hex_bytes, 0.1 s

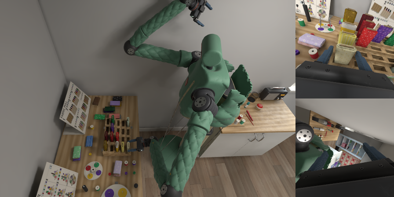R 461 497 1208, 84 52 17, 34 -74 58, 110. L -13 1364 631, -93 37 -7, -8 -1 100, 70. Base. Camera 1462, 8 76 65, 99 -10 0

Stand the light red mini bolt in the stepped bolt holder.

8008008008008008000008338047E58008008005DA800800800
